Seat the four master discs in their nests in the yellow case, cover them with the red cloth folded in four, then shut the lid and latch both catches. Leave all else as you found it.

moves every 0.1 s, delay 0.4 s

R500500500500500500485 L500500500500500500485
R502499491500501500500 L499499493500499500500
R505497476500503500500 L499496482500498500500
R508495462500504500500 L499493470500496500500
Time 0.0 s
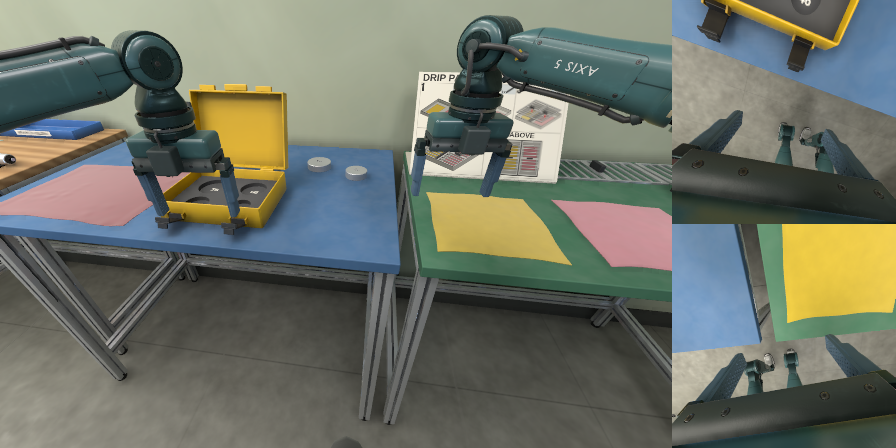C535 R548558359499600500600501497110e592516298 L442562347500600500600500498110e394520292 E502535

R511494454500505500500 L498492463500495500500
R511494450500505500500 L497491460500494500500
R511493448500505500500e531497469 L497491458499494500500
R512494448500506500500e528497468 L498491457499494500500
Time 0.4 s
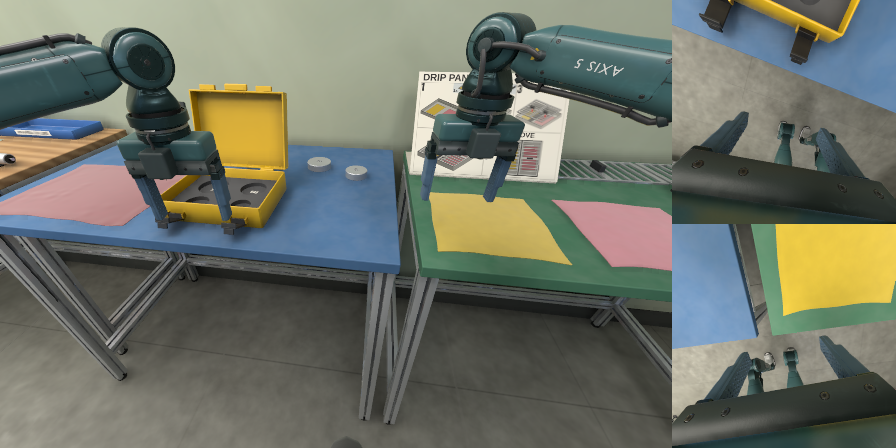C535 R550558352500600500600500494095e596516295 L442561342500600500600500500095e392520290 E502535

R512494448499506500500 L498490458499494500500
R512494448499505500500 L498490458499495500500e487498479
R511494449499505500500 L498491458499495500500e488498479
R511494449499506500500 L497492459499494500500e489500480
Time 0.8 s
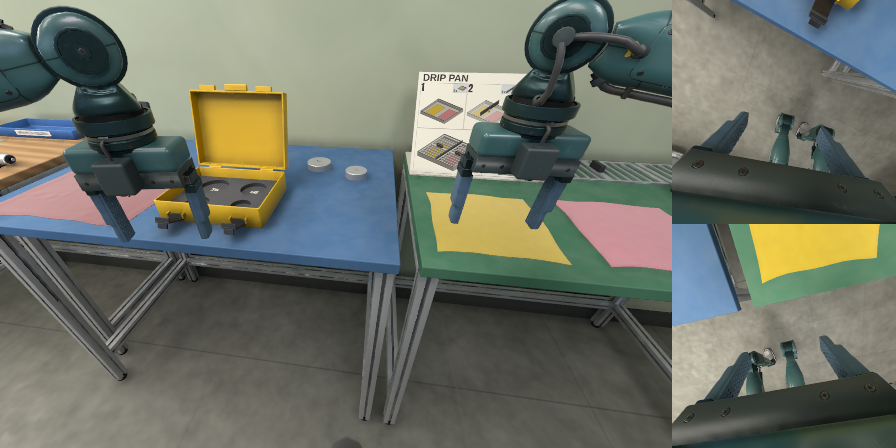C535 R555555330500600501599500487095e611515283 L441558324500600501600500509095e384520281 E502535

R511494451499506500500 L497492462499494500500e490501482
R510495457499505500500 L498492467499496500500e492501485
R507497467499503500500 L499494475499497500500e495500489
R505498480 L500497485
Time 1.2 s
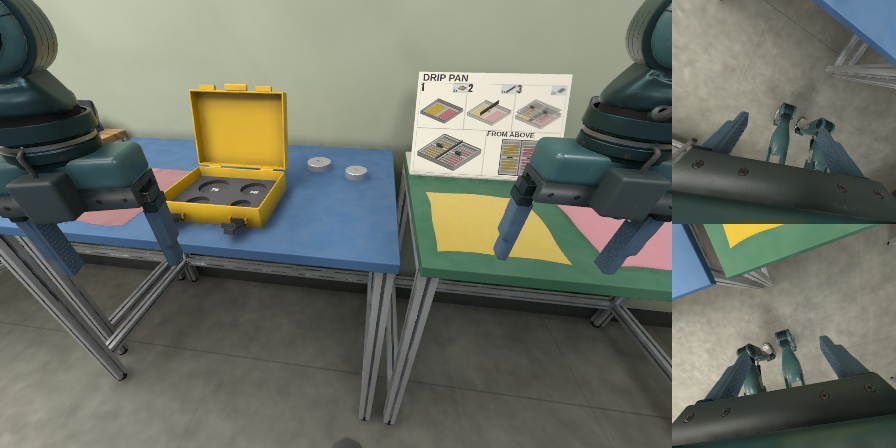C535 R560553307500600501598500478095e622516269 L440554306500600501599500517095e378520272 E502535

hold
R500500499
hold
R500500500
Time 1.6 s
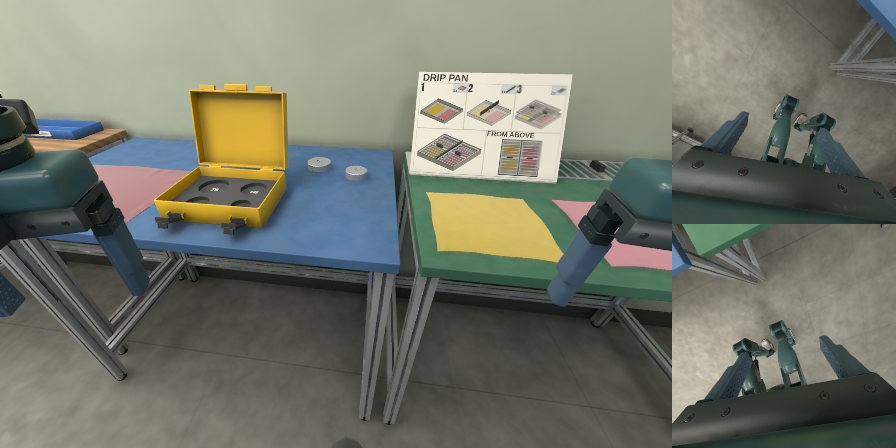C535 R564551290500600501596500472095e628519258 L439551293500600500597500523095e375520265 E502535

R500500500500501500500 B500501500
B501503500
B503505499
B505508499
B506511498
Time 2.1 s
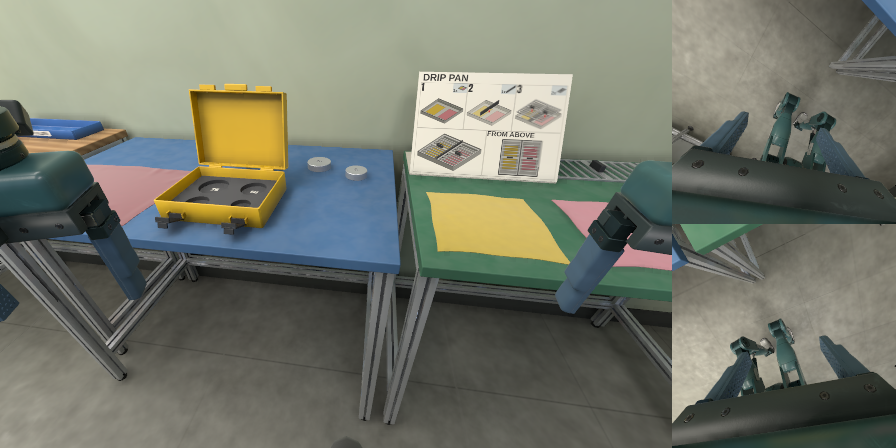C535 R564551289500600500596500472095e629520257 L440551292500600500597500523095e375520264 E502535

L499500500 B507513498
B508515498
B509518498
B511520497
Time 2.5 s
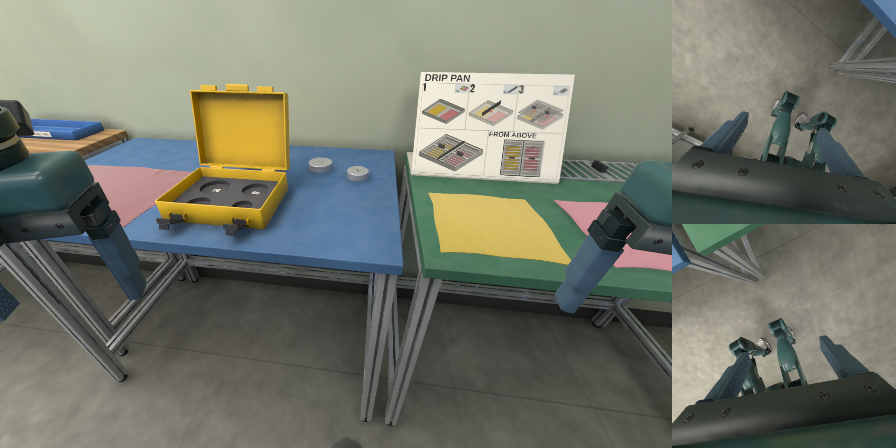C535 R564551289500600500596500472095e628520257 L439551292500600500597500523095e374520264 E502535

B512523496
B513525496
B514527496
B515528496
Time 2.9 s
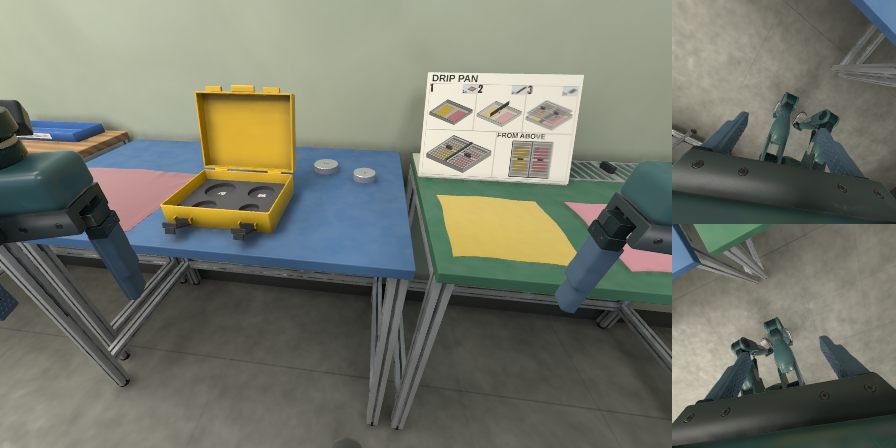C535 R564551289500600500596500472095e628520257 L439551292500600500597500523095e374520264 E502535

B516530496
B517532496
B518534495
B519535495
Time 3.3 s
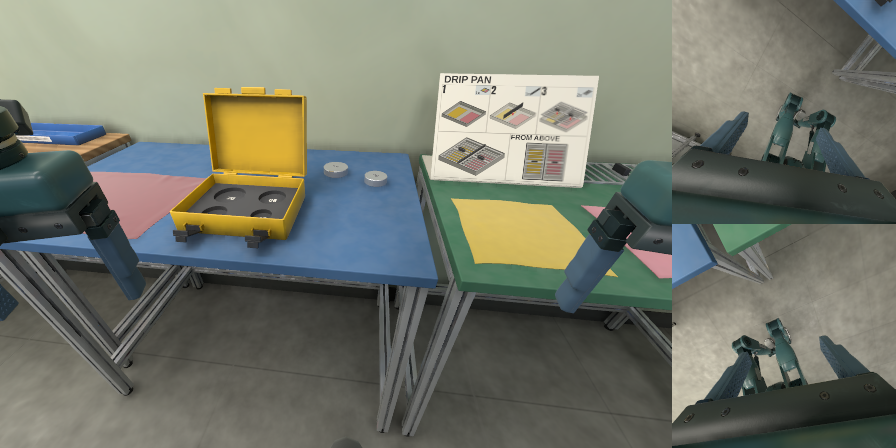C535 R564551289500600500596500472095e629520257 L439551292500600500597500523095e374520264 E502535

B519536495
B520537495
B520537494
B521538494
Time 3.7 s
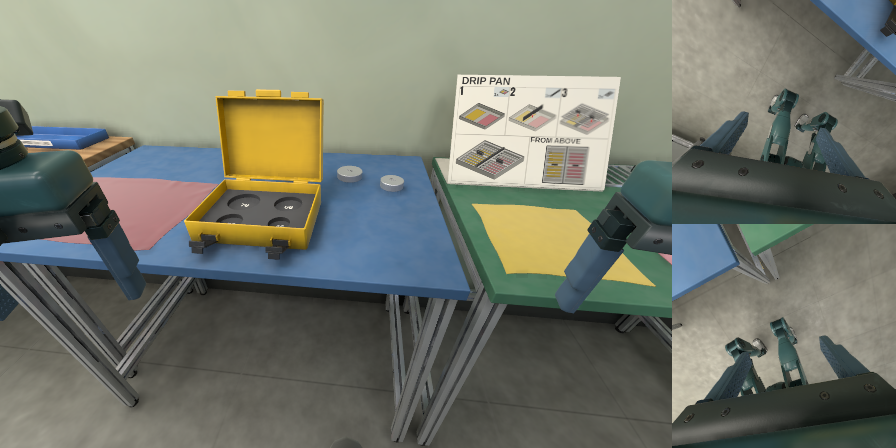C535 R564551289500600500596500472095e629520257 L439551292500600500597500523095e374520264 E502535

B521538495
B521539495
B521540494
B521540494
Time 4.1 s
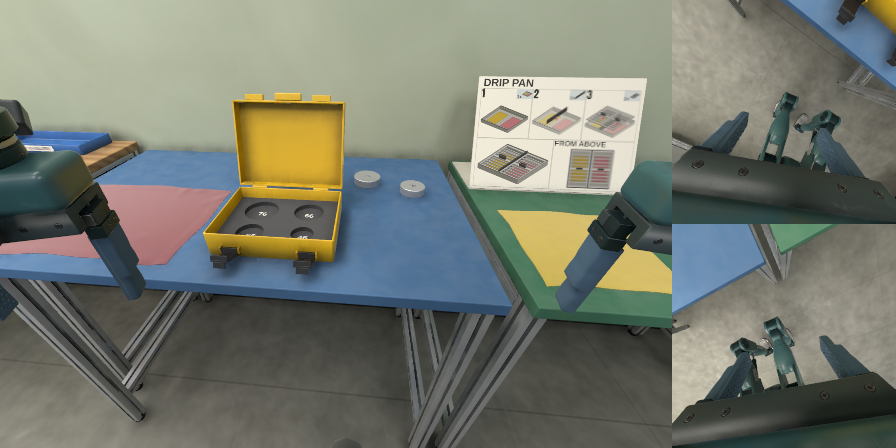C535 R564551289500600500596500472095e629520257 L439551292500600500597500523095e374520264 E502535

B520539494
B520538495
B520538495
B520537495
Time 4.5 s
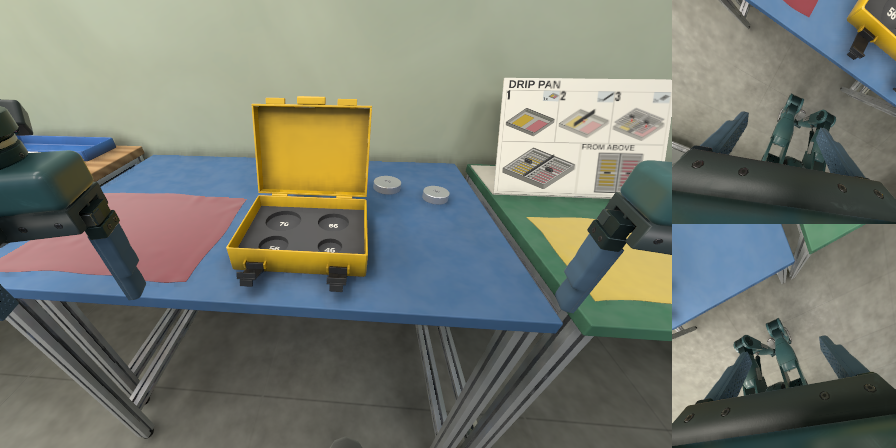C535 R564551289500600500596500472095e629520257 L439551292500600500597500523095e375520264 E502535

B520536494
B519535495
B518534495
B517533495
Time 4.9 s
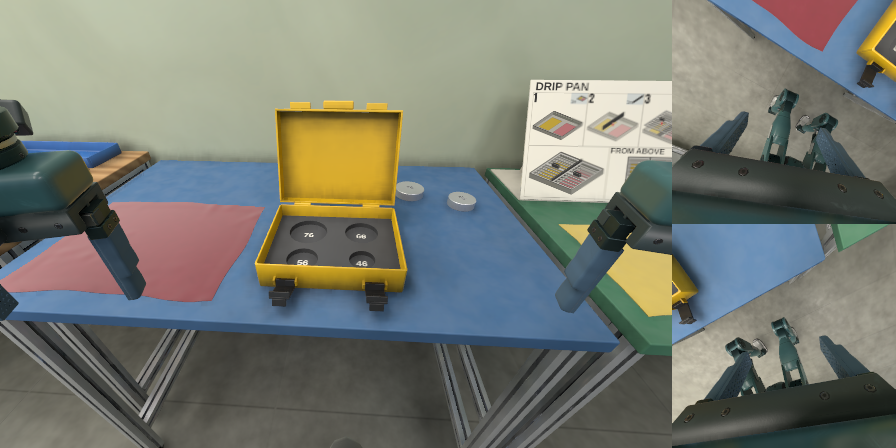C535 R564551289500600500596500472095e629520257 L439551292500600500597500523095e375520264 E502535

B517531496
B516529496
B515527496
B513526496
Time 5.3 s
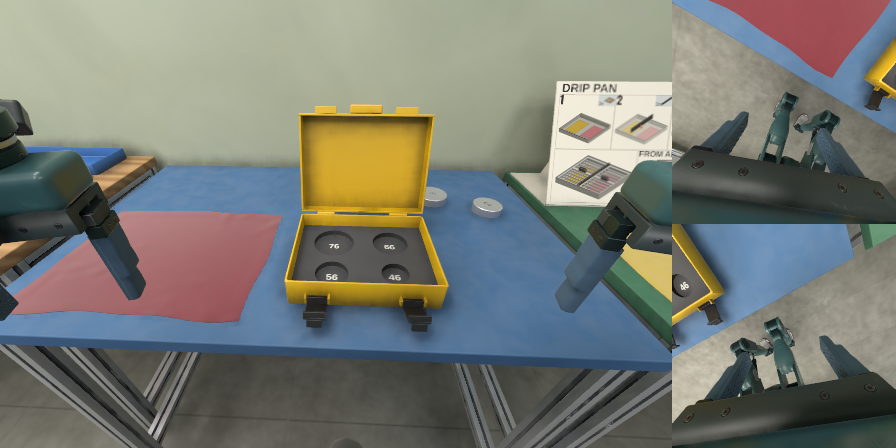C535 R564551289500600500596500472095e629520257 L439551292500600500597500523095e375520264 E502535

B512524497
B511521497
B510519497
R501500500 B509517497
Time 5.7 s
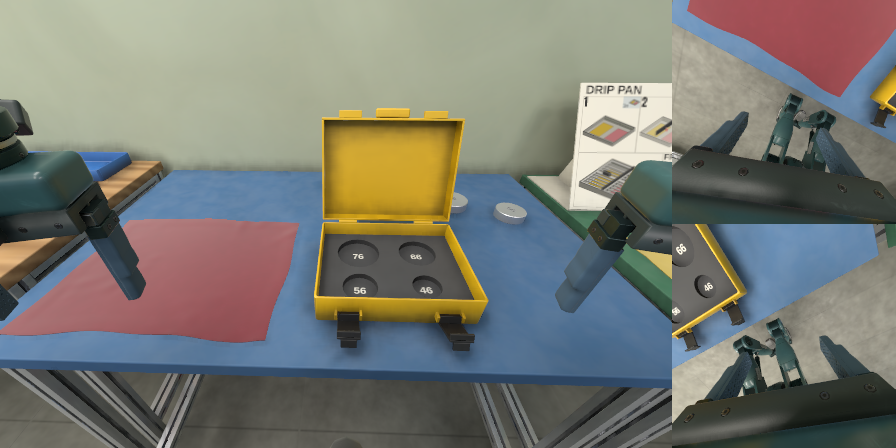C535 R564551289500600500596500472095e629520257 L439551292500600500597500523095e375520264 E502535

B508514498
B506511499
B505509499
B504507499
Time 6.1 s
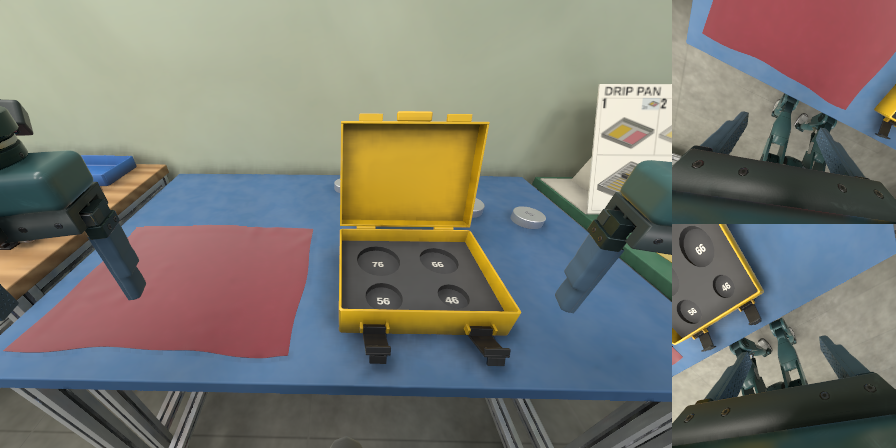C535 R564551289500600500596500472095e629520257 L439551292500600500597500523095e374520264 E502535

B502504499
hold
hold
hold
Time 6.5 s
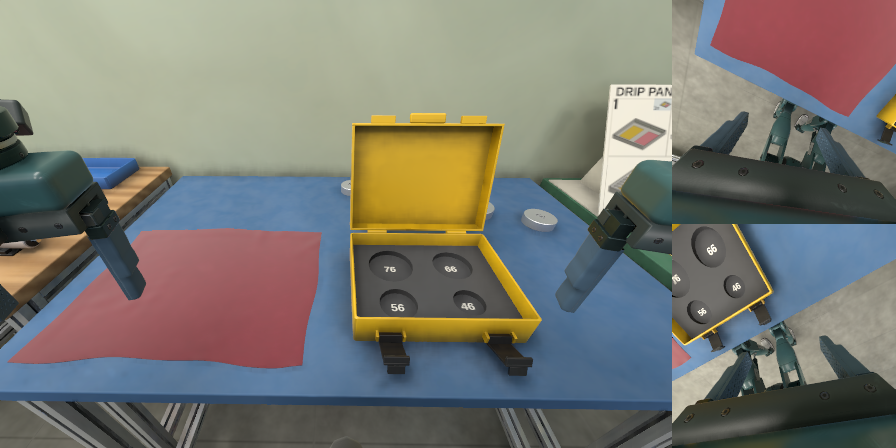C535 R564551289500600500596500472095e629520257 L439551292500600500597500523095e374520264 E502535

hold
E499502
E497512
E493525
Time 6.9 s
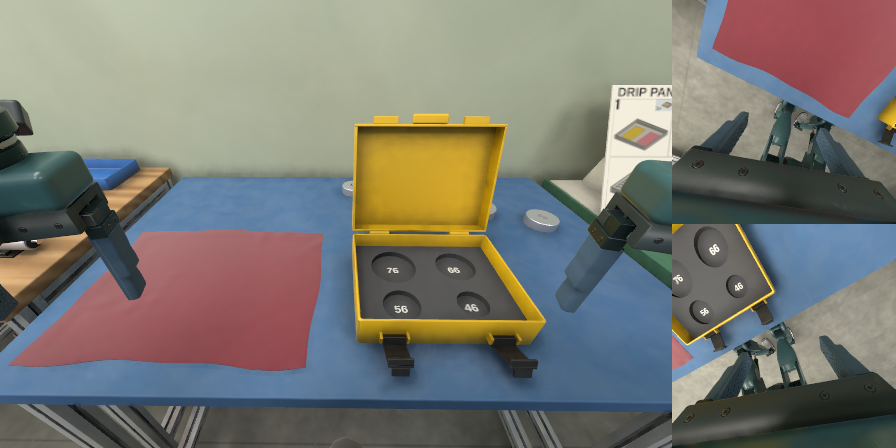C535 R564551289500600500596500472095e629520257 L439551292500600500597500523095e374520264 E502535

E492529
hold
hold
hold
hold
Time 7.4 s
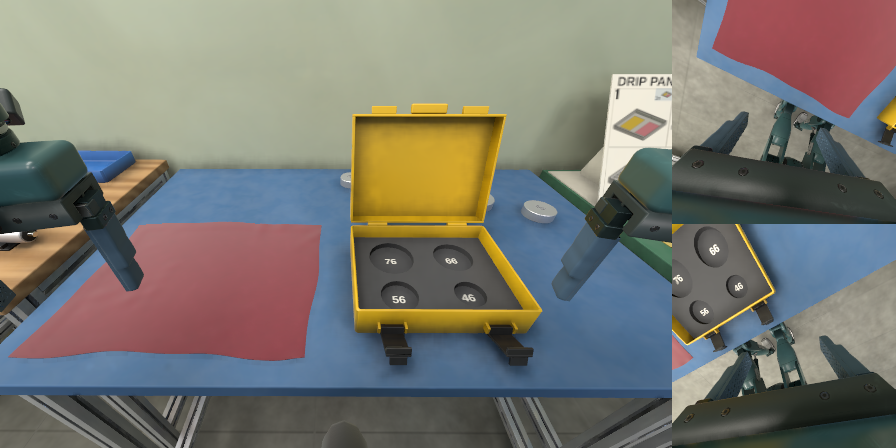C537 R564550291500600500596500473095e628519259 L439550292500600500597500525095e374519263 E501538

hold
hold
hold
B501499500
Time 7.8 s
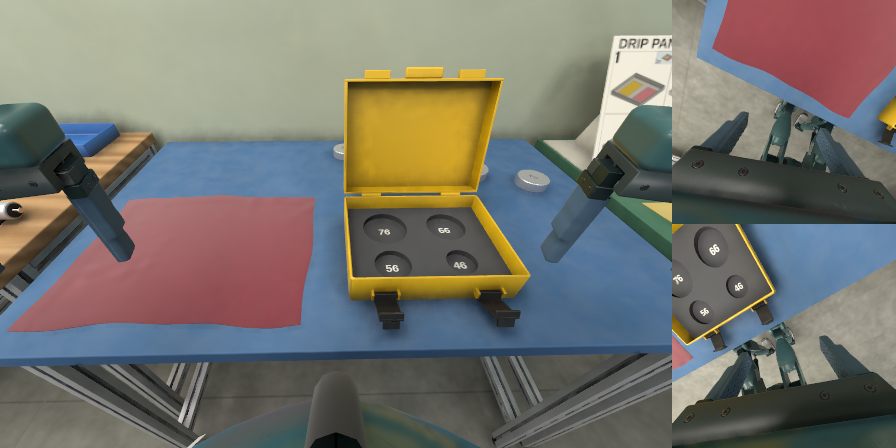C541 R562548293500600500597500475095e628517262 L437548291500600500596500527095e373518261 E500542

B508494501
B517486502
B527479502
B534473503
B538470503
B540469503
B539470503
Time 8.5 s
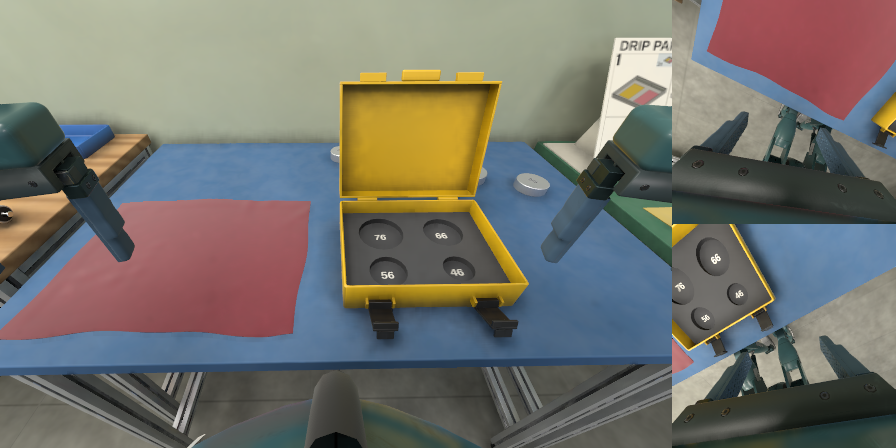C541 R562548293500600500597500475095e627517261 L437548291500600500596500527095e372518260 E500542

B535473503
B527479503
B519485502
B509493501
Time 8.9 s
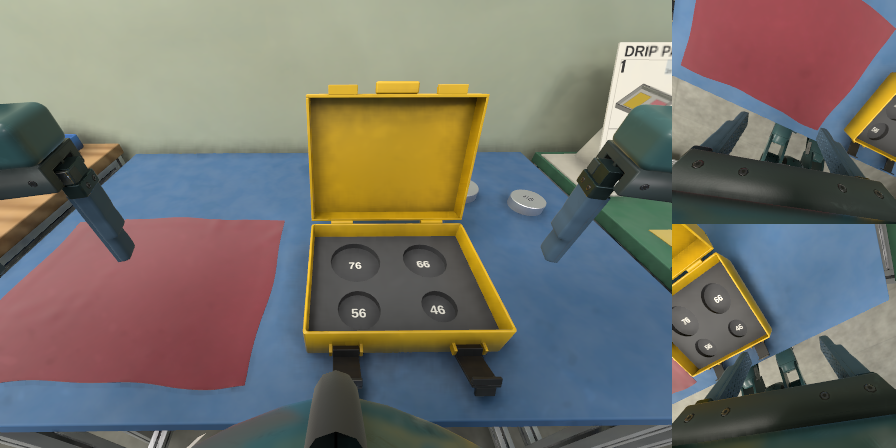C541 R562548293500600500597500475095e626517260 L437548291500600500596500527095e372518259 E500542

hold
hold
R505504512500498500495 L504503513498497499475 B501500500
R512510527500497500500 L511506528496494498500
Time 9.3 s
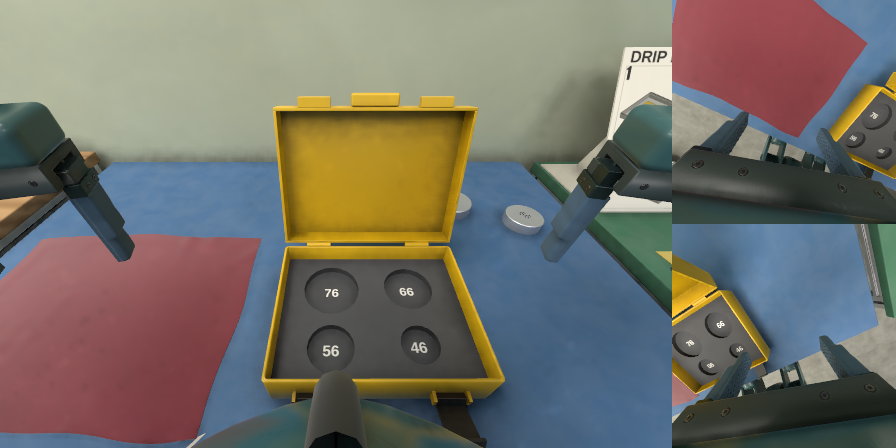C541 R562549293500600500597500475095e627517261 L437548291500600500596500527095e373518260 E500542

R517515537500496500500 L515509539494491496500
R519516540500495500500 L516509543493490496500
R520516543500494499500 L516509546493489496500
R520517545501494499500e496502511 L518510548494489495500e521496529
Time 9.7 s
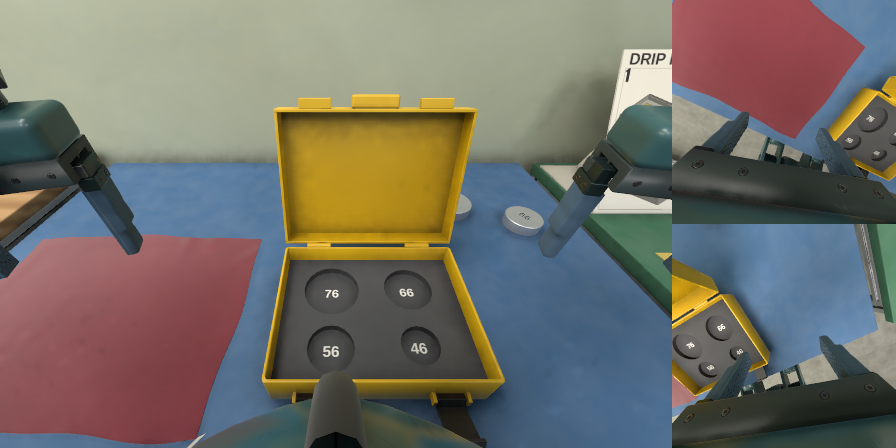C541 R564550297500600500597500477095e628518263 L439549295501600498596500530089e374517263 E500542

R519517544501494500500 L517510547494489495500
R520517544501494500500 L517510546494489496500
R521518544500494499500 L518510548494489496500
R520517544501494499500 L518509548494490495500
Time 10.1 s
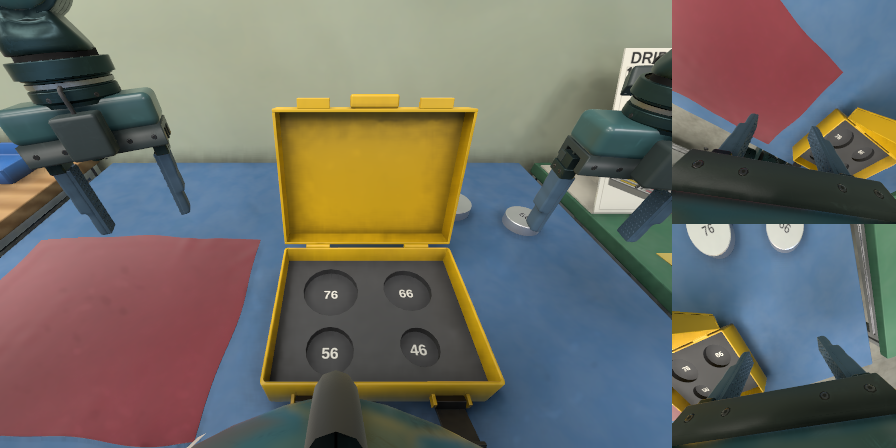C541 R572557315500600499599500484090e627522266 L446553314508599487590498544070e381516276 E500542

R519516543501494500500 L517509547494490495500
R518515541501495500500e488500520 L518510547493489495500e539506528
R515512533501496499500 L522511546493488495500
R510509524501497499500 L526511543493488495500
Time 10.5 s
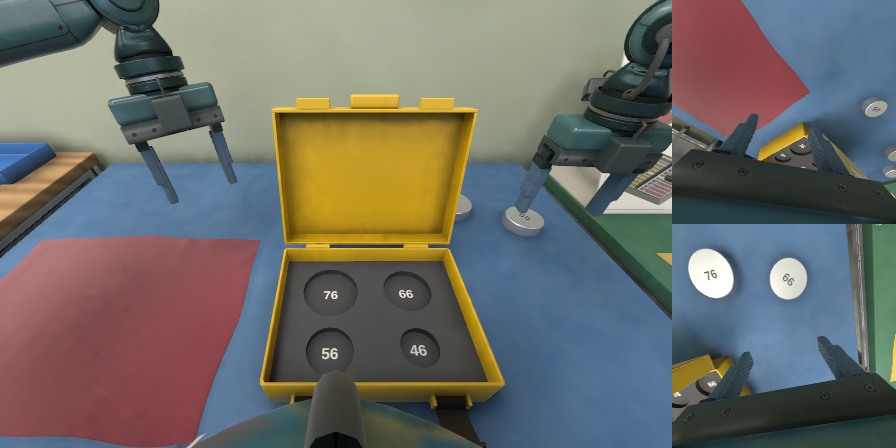C541 R580564334500600499600500493090e624523273 L453557335518596479581498558070e393516289 E500542

R505505513 L533514536494488494500
L539518530495487493500
L543519521495488493500
R500499500500500500500 L545519513495489493500
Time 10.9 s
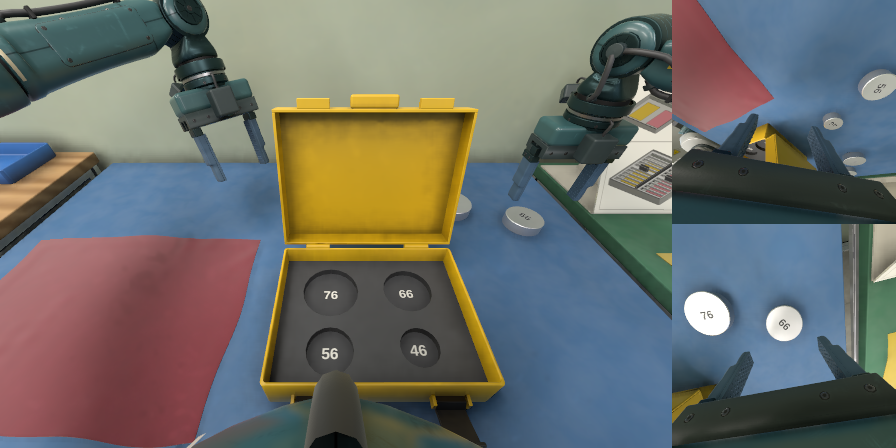C541 R587570350500600500600500500090e619524281 L461562355529592472570499571070e410520302 E500542

L539516508497491494500
L528512506498493496500
L515506503499496498500
hold
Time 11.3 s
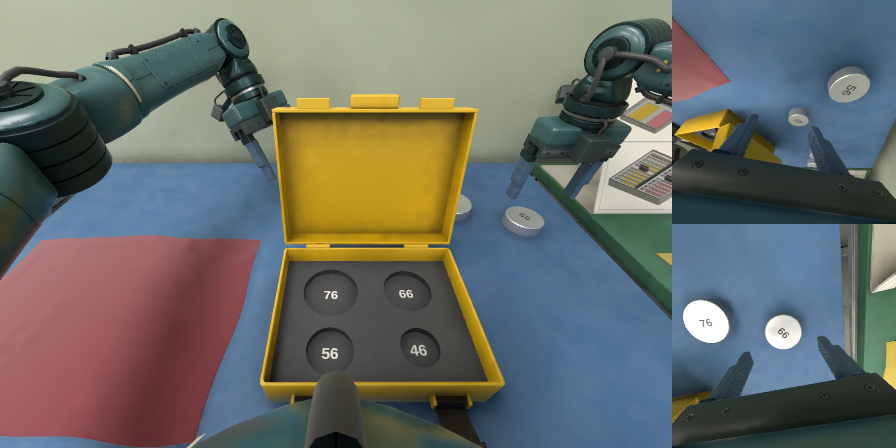C541 R588571352501600500600499501090e618524283 L478570367543585470557500582070e431528311 E500542

hold
hold
hold
hold
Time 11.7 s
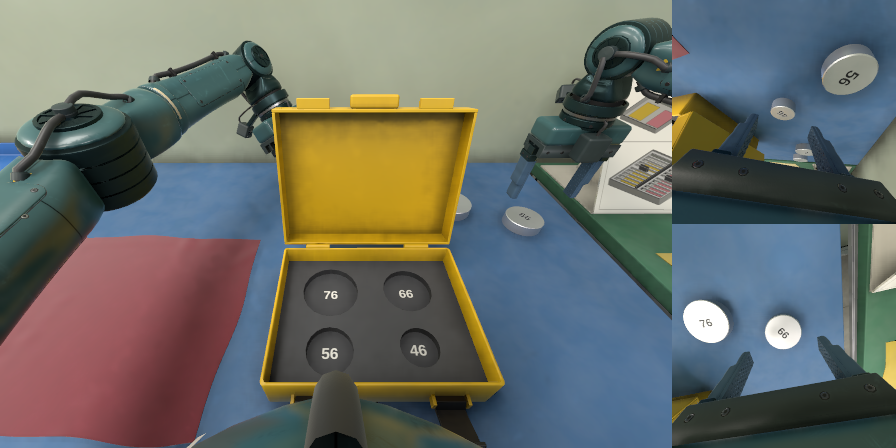C541 R588571352500600500600500501090e618524283 L489574369550582472549500587070e440533312 E500542

hold
L507509496
L515518491e490503500
L517522489e489507499
L515521490e492509500
L513519492e497507500
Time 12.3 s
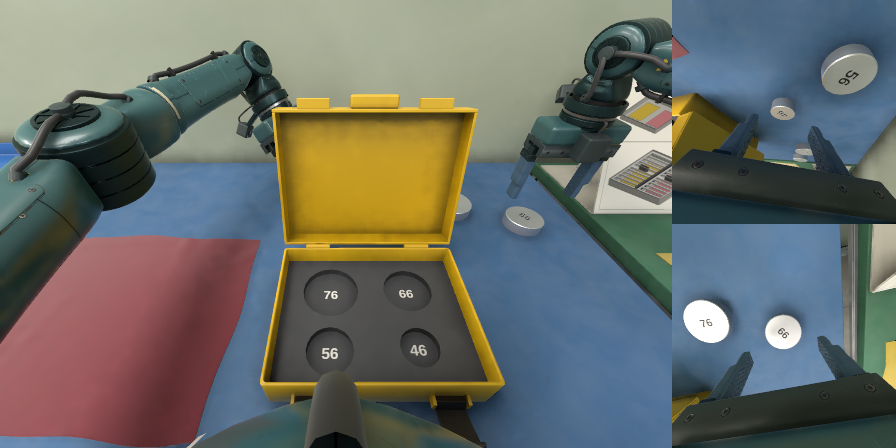C541 R588571352500600500600500501090e618524283 L489574369550582472549500587070e440533312 E500542

L510517494
L506510497
hold
L500500500
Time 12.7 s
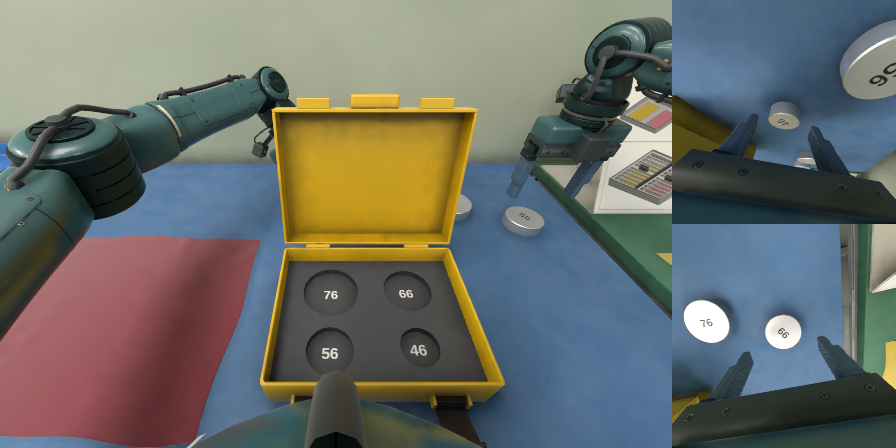C541 R588571352500600500600500501090e618524283 L496583364550582472549500587070e436536312 E500542

hold
L500500500500500499460
L500500500500500499460
L500500500500500500460
L500499500500500500460
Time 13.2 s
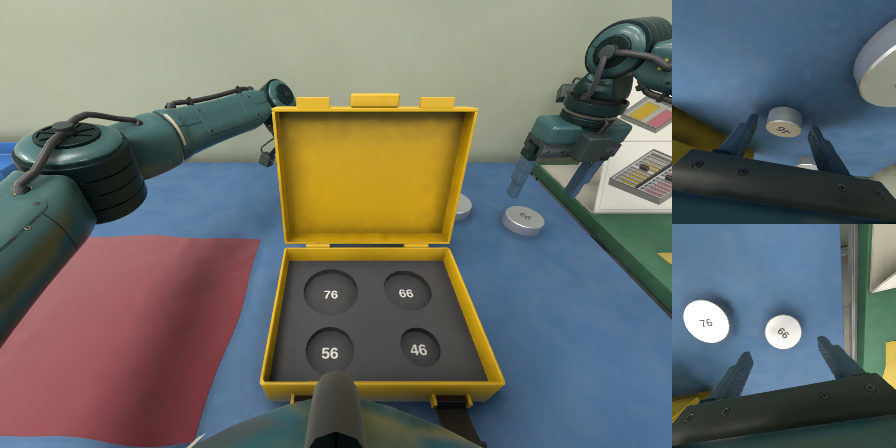C541 R588571352500600500600500501090e618524283 L498587363550582472549500587070e436538312 E500542

L500499500500500500460
L500500500500500500490
L500500500500500500490
L500500500500500500490
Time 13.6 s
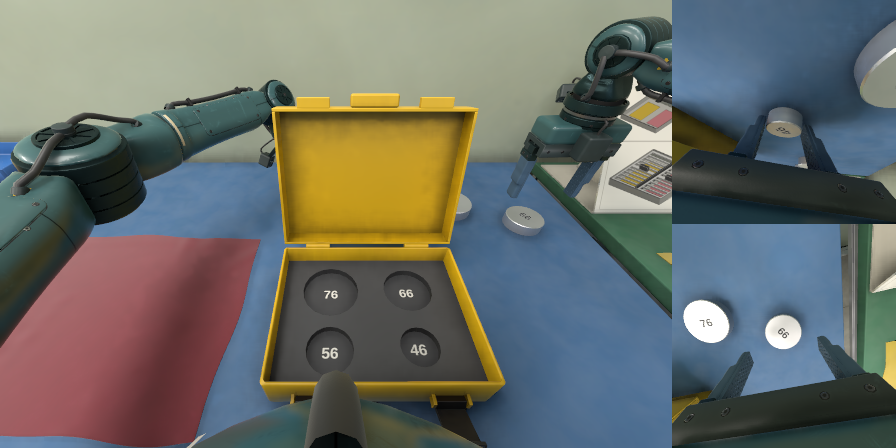C541 R588571352500600500600500501090e618524283 L498587363550582472549500587045e436538312 E500542

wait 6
L500497500
L500484500
L498468500
L490459500
L480458500
L466470500499500500500
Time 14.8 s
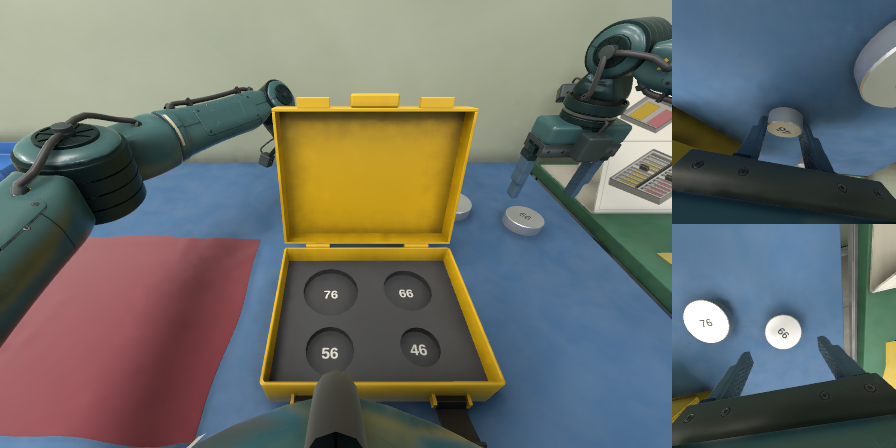C541 R588571352500600500600500501090e618524283 L498586363550582472549500587044e436538312 E500542

L454482500e471490493
L449491499e468492492
L448492497
L451493488
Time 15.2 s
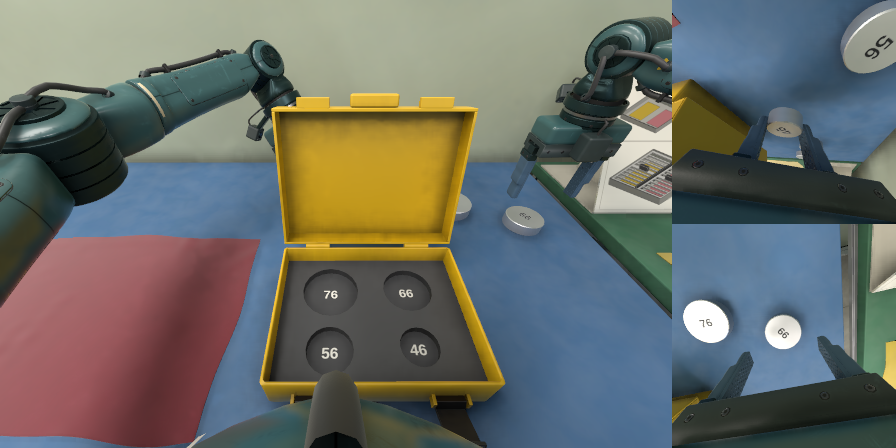C541 R588571352500600500600500501090e618524283 L494570363550582472549499587044e433530311 E500542

L456493478
L468494465
L482495454e452496470
L492496448499500500500e457494467
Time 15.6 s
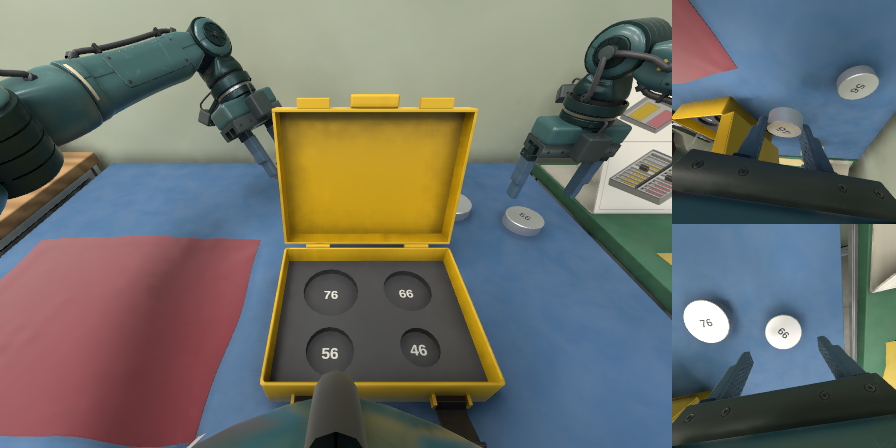C541 R588571352500600500600500501090e618524283 L472565362550582472549500587044e419527308 E500542

L498496447
L502497447
L505497447
L513498450
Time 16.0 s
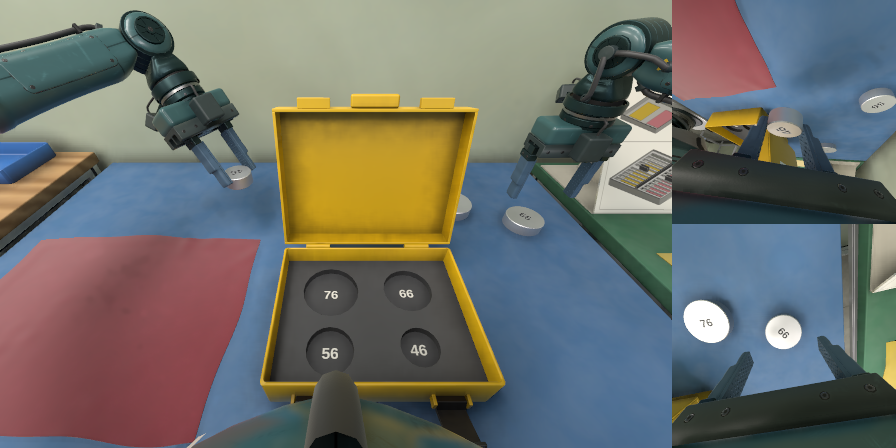C541 R588571352500600500600500501090e618524283 L458562348550582472549499587044e398526296 E500542

L522500454
L533502462e499496498
L542503469e509493510
L548504476e517491519
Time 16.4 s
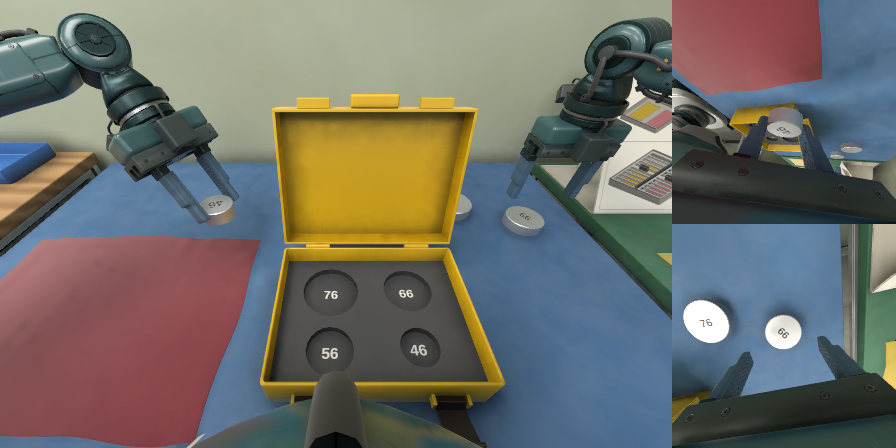C541 R588571352500600500600500501090e618524283 L459561324550582472549500587044e383526283 E500542

L550505481e524489524
L551505482
L551505482
L552505482
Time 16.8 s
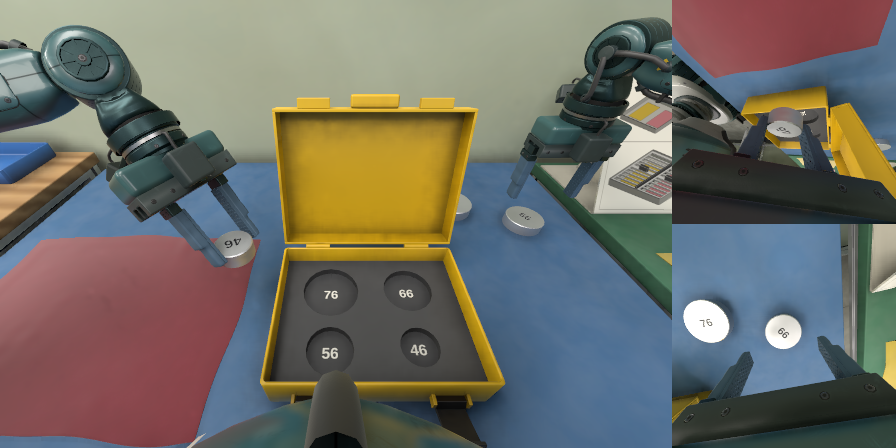C541 R588571352500600500600500501090e618524283 L472562307550582472549500587044e383525281 E500542

L551505482
L551505482e544488522
L550506483e546488519
L544508486e542492515
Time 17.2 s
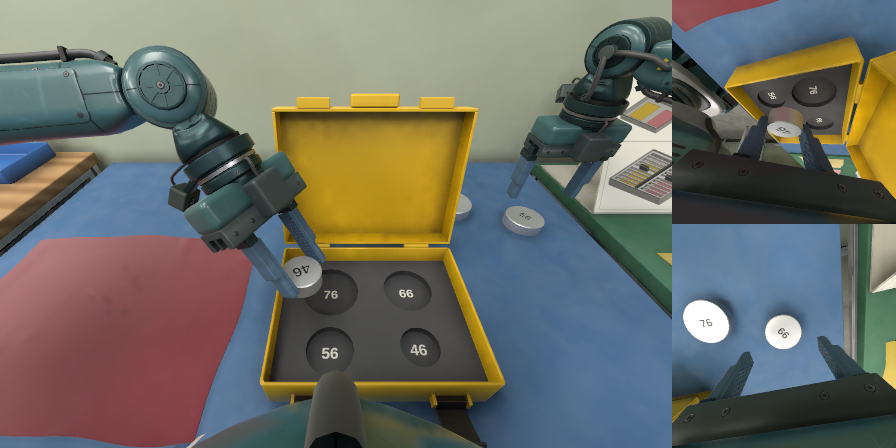C541 R588571352500600500600500501090e618524283 L494564299550582472549500587044e395520293 E500542

L535510489e535496511
L522515493
L509518497
L503513499
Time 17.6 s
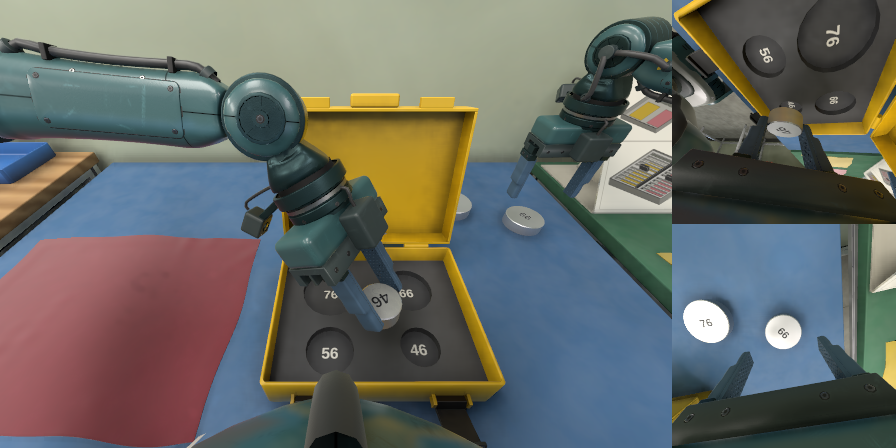C541 R588571352500600500600500501090e618524283 L516567292550582472549500587044e414515303 E500542

hold
hold
hold
hold
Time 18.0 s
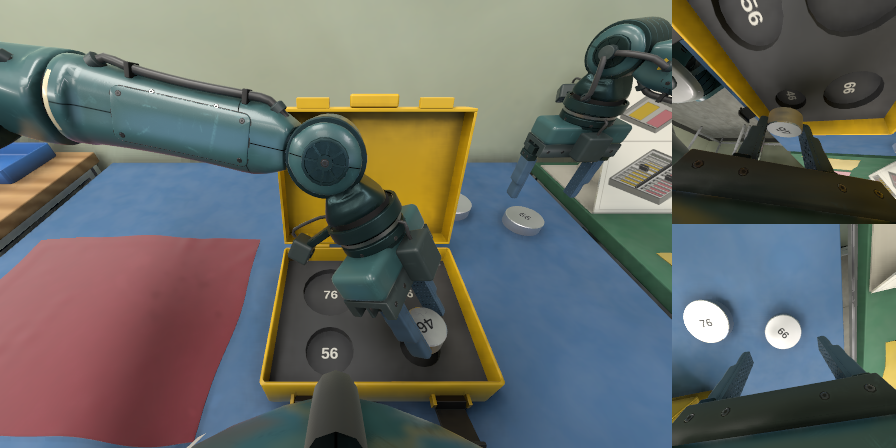C541 R588571352500600500600500501090e618524283 L526573288550582472549500587044e424515306 E500542

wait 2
L501506502
L503512503
L503512502
L501509500
L499507500
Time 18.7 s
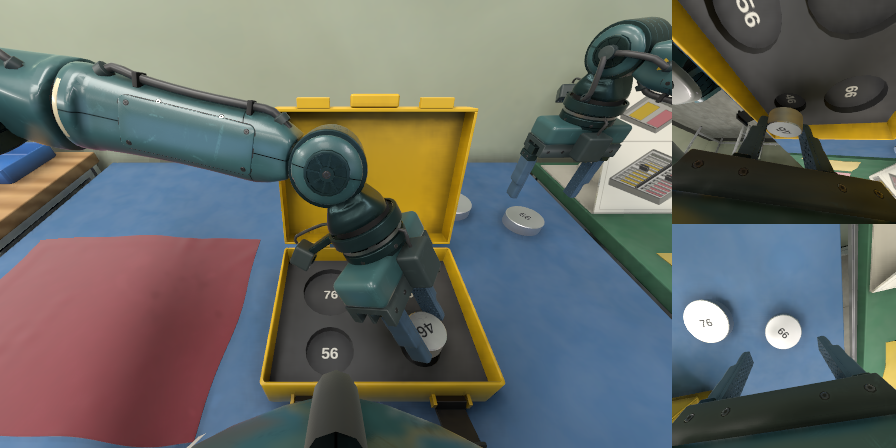C541 R588571352500600500600500501090e618524283 L526574288550582472549500587044e425516307 E500542

L499506500
L500504500
hold
hold
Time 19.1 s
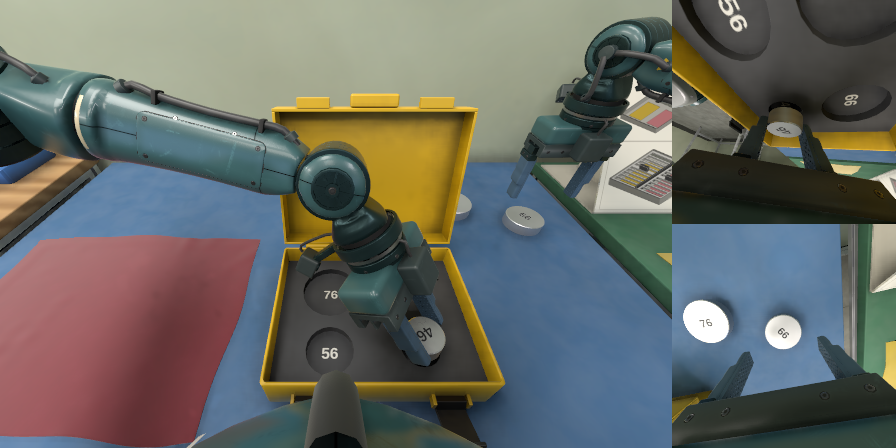C541 R588571352500600500600500501090e618524283 L527579289550582472549500587044e426518308 E500542

hold
R500511501 L500500500500500500510
R500523502 L500500500500500500508
R500528501500500501500
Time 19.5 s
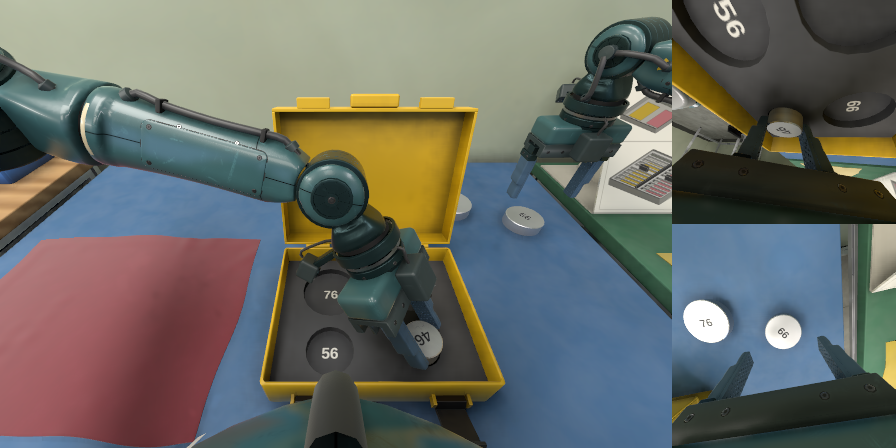C541 R588571352500600500600500501090e618524283 L527581289550582472549500587044e426519308 E500542

R499526501
R499523501
R500519500
R500512499
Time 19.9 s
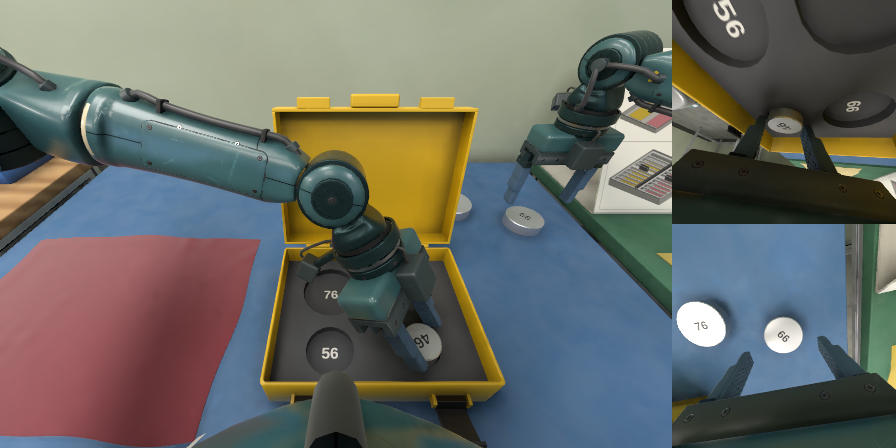C541 R588576353500600500600500501090e618526283 L527581289550582472549500587052e426519308 E500542

hold
R500500500
hold
hold
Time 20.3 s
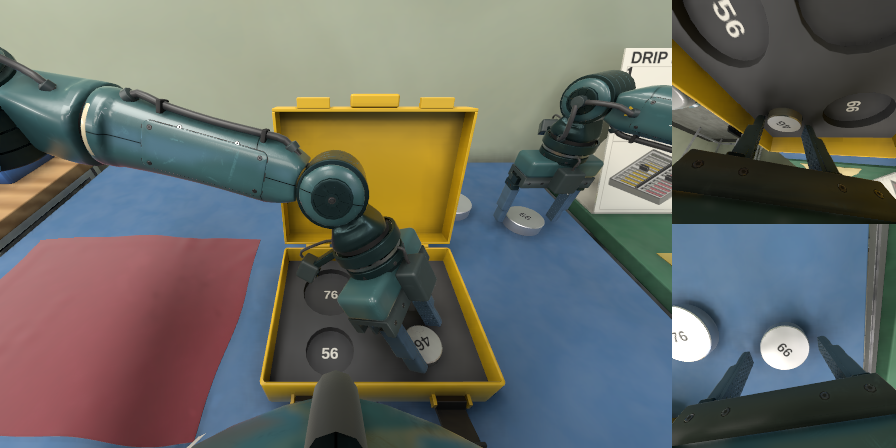C541 R588586353500600500600500501090e619530283 L527581289550582472549500587052e426519308 E500542

hold
R500499500500500500460 L500483500
R500499500500500500460 L497466501500499500500
R500499500500500500460 L482465506500496501500
R500499500500500500460 L466474511500493502500e463485483
R499500500500500500460 L455483516500490502500e454490478
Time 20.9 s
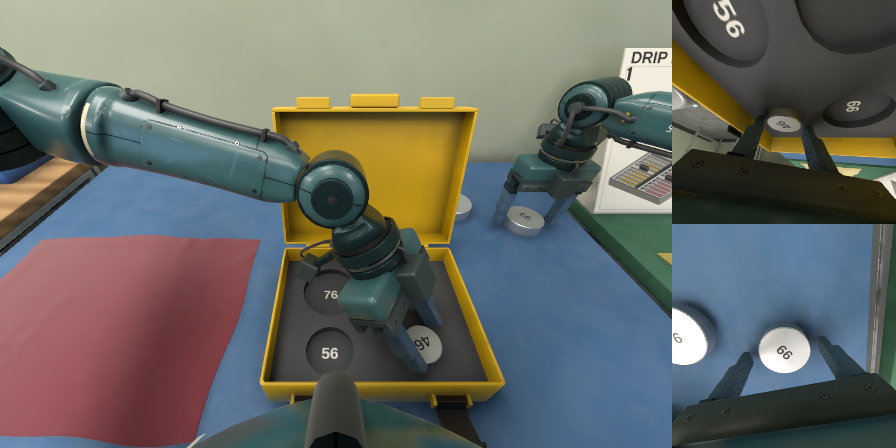C541 R588587353500600500600500501089e619530283 L527580289550582472549500587052e426519308 E500542

R500500500500500500490 L450491517501489502528e450497474
R500500500500500500490 L448495518501488503500e451502471
R500500500500500500490 L447495518500488503500e454505468
L447495518500489503500e457507466
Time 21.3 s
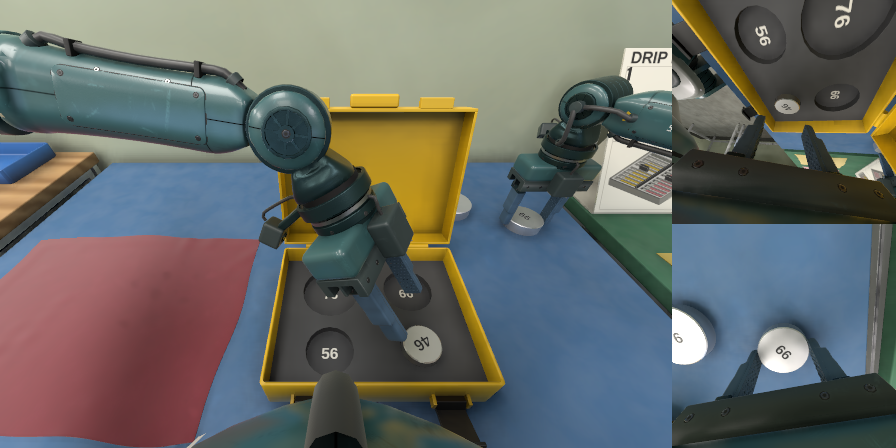C541 R588587353500600500600500501064e619530283 L516566293551583476542500591052e417513303 E500542

R500497500 L447496518500489503500
R500484500 L447496519501488503500
R498468501e497484500 L448496521501488504500
R492457501e494481503 L451496528501488504500
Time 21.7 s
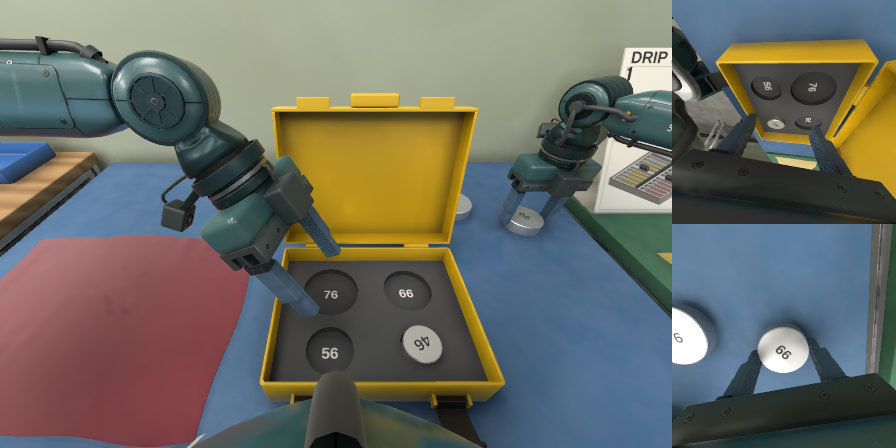C541 R588587353500600500600500501064e619530283 L493563300552584486525501597078e395513290 E500542

R483454500e491482506 L457497536500488504500
R470464496 L469500544500490503500
R461475489 L480501552500492502500
R468485474 L490503555500494502500e517493524
